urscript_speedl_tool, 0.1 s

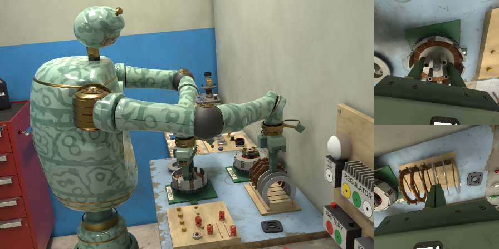R 236 558 1204, 0 100 0, 13 0 -99, 1. L -39 618 1307, 2 100 1, -24 1 -97, 55. Base. Camera 1519, -2 31 95, 100 7 0

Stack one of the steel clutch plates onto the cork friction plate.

speedl(in_tool([-0.002, -0.002, -0.046, 0.00, 0.00, 0.00]), a=5) # right
rq_move(254) # right
speedl(in_tool([-0.002, -0.002, -0.040, 0.00, 0.00, 0.00]), a=5) # left
rq_move(129) # left
set_base([0.000, 0.000, 0.00])
